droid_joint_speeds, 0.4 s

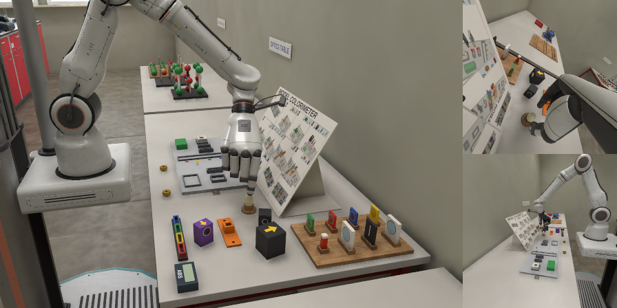R joints 7 18 115 -63 71 104, 514 -193 86, -1 1 -100, -26 -97 0, 24, tips 21 34 177, 22 98 178, 9 62 106, -14 57 94, -30 56 85. Torso joints 471. Base. Camera 248 -1117 592, 21 89 -40, 97 -23 -1

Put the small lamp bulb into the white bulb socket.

[0.02, 0.06, 0.03, -0.01, -0.09, 0.09, 0.82, 0.000, 0.000, 0.000, 0.000, 0.000, 0.000, 0.000, 0.000, 0.000, 0.000, 0.000, 0.000, 0.000, 0.000, 0.000, 0.000, 0.000, 0.000, 0.000]
